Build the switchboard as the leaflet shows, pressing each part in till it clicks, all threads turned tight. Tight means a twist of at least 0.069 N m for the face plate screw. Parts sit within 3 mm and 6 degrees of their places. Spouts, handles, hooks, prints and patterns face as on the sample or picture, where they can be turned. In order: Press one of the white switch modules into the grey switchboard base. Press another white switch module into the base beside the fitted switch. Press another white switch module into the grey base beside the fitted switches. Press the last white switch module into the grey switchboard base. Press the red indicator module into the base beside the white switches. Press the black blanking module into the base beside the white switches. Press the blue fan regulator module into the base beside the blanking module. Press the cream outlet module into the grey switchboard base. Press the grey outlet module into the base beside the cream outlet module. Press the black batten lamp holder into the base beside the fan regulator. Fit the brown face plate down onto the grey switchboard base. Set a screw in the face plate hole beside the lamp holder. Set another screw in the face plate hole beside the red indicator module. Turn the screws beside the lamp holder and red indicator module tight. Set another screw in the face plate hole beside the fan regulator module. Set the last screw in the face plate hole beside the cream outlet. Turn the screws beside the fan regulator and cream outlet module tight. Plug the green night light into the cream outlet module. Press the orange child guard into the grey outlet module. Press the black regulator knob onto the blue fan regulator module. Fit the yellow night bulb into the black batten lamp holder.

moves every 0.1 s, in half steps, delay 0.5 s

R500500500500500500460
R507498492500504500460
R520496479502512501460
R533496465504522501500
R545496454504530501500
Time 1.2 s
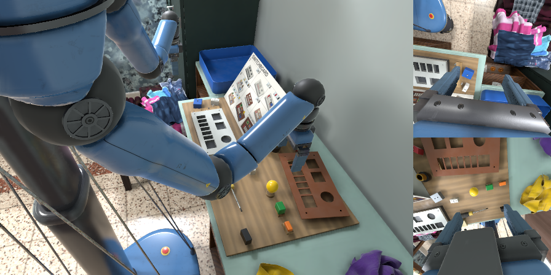C544 R559653383500600500519500402094e498618337 L457667540500600500481500598094e445618461

R552494446506534500460
R551492441506534500468
R546492437506534502500
R541492436503534503500
R537494434503534503500
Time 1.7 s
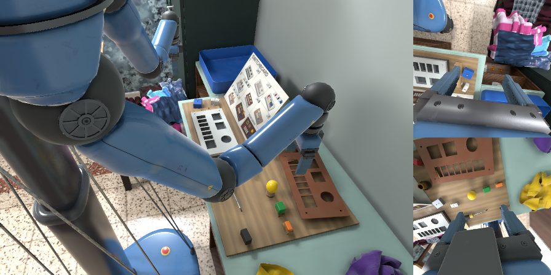C544 R564653378499600502507502400074e500618335 L457667540500600500481500598094e445618461

R535494434506534502500
R532492430506534502500
R528492429505536504500
R525492426504536506500
R523492425504534506500
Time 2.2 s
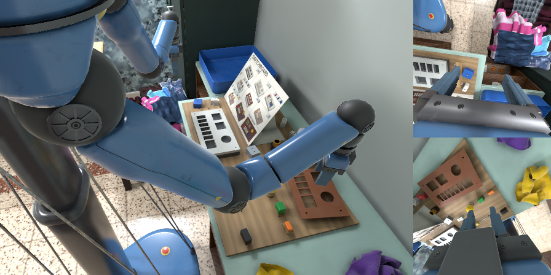C544 R577651360499600507474506404035e507616328 L457667540500600500481500598094e445618461

R523494425505534504500
R523494425505534504500
R523492425504534506500
R523492425504534508500
R521492425504534508500
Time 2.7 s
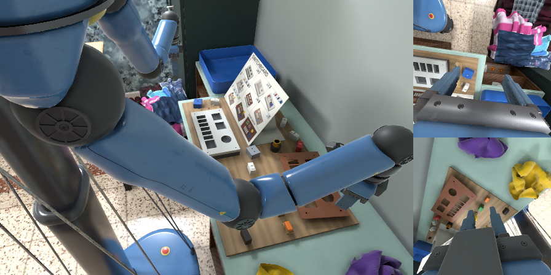C544 R585649341498599513443510419035e511615319 L457667540500600500481500598094e445618461

R521492425504534506500
R523492425504534506500
R523494425504534508500
R523492425504534508500
R522492427504534508500
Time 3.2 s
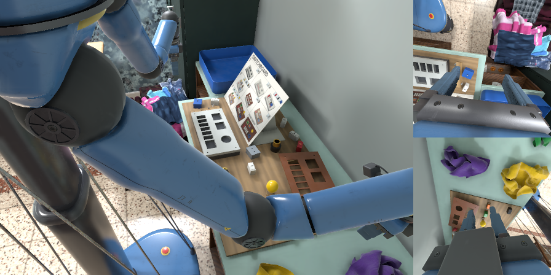C544 R591647320498598518419509442035e516613309 L457667540500600500481500598094e445618461

R520494435504530508500
R517494444502524507500
R511494461501518504500
R505496479501510503500
R501500490500504500500
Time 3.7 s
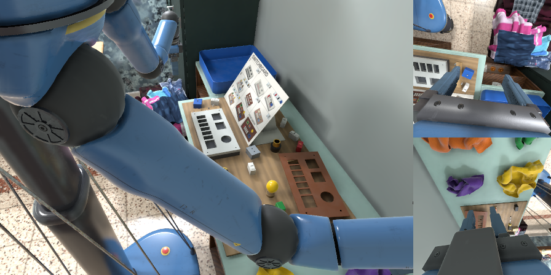C544 R598645297498597524403504476035e523605296 L457667540500600500481500598094e445618461

hold
hold
hold
B501503503
B503511511
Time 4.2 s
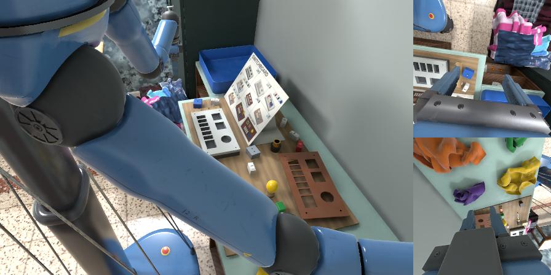C544 R601644287497597526400500490035e526601291 L457667540500600500481500598094e445618461

B506522522
R501496511 B508532533
B511542542
B512550550
B513556556
L497502503 B514560560
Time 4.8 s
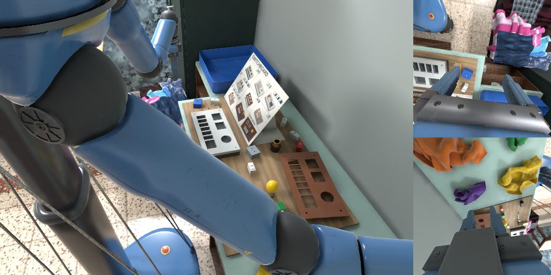C544 R602644290497597526401500489035e527601294 L455666541500600500479500598094e444618464

B514562563
B514562563
B513560562
B513557559
B512553554
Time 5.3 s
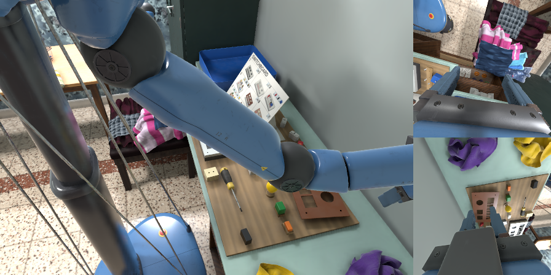C544 R611644347493597525404500472035e536601337 L423667569500600500463500593094e425618490

B511546547
B510537539
B508527529
B505518518
B502508508
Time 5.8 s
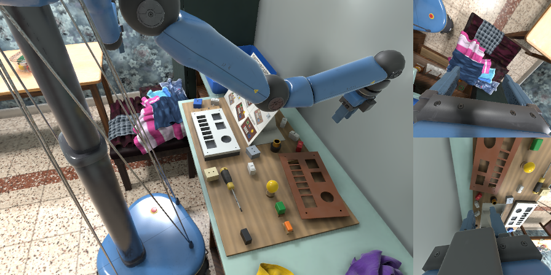C544 R607644426487597522413500450035e537601398 L371667597500600500442500581094e392618520

hold
hold
hold
hold
hold
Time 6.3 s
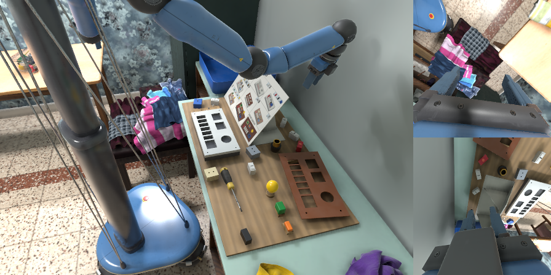C544 R595644470485597520421500439035e530601432 L339668607500600499431501573094e371618533

R496514505 L513504494 B500500500
R499534502 L532502479
R503556499 L553498463
R505570497 L569496451
R503566499 L579498446
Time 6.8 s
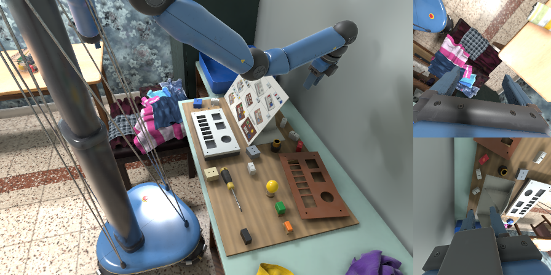C544 R596644469484597521421500439035e530601432 L339667605500600500431500573094e371618533

R500552500 L584502444
R499532502 L584504444
R499512502 L582504445
R499502502 L584502444
R498500499 L587502443
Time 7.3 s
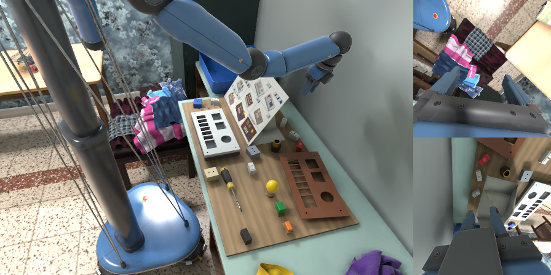C544 R596655470484597520421500439035e530601432 L350667599500600500431500573094e377624525

L587502441
L585502440
L585502442
L586502444
L586502444
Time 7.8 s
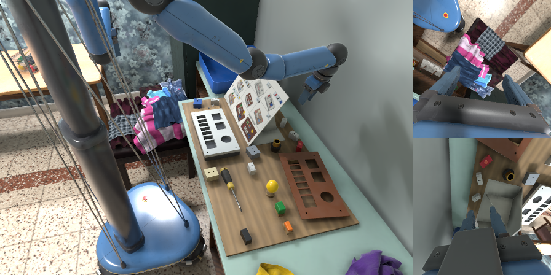C544 R596663470484597520421500438035e530601432 L376668581499600500431499573094e389632503

L586502444
L587502443
L587502443
L587502443
L586502444499500497500
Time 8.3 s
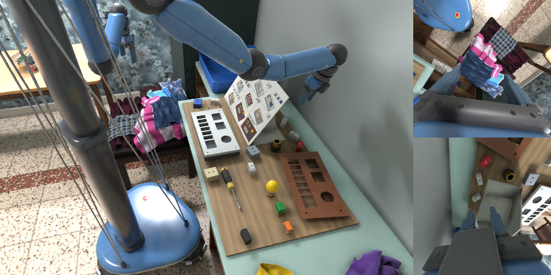C544 R596663470484597520421500439035e530602432 L397668566499600500431499573094e391633490

L586502444
L589504443
L586508444
L580512449
L564518460
